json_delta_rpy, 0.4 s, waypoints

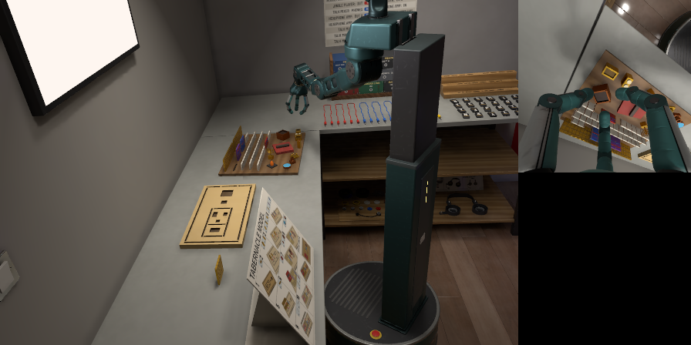R 636 -335 158, 14 10 -98, -57 82 0, 40, tips 0 -28 152, 24 14 153, -24 14 152. Base. Camera -633 1379 992, 60 -64 -48, -77 -63 -11

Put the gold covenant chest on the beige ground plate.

{"arm": {"position": {"x": -0.8, "y": 0.3, "z": -95.2}, "rotation": {"roll": -0.3, "pitch": 0.4, "yaw": 0.0}, "thumb": {"thumb_x": 0.0, "thumb_y": -0.2, "thumb_z": 0.1}, "index": {"index_x": 0.1, "index_y": 0.4, "index_z": 0.1}, "middle": {"middle_x": 0.1, "middle_y": 0.4, "middle_z": 0.0}}}
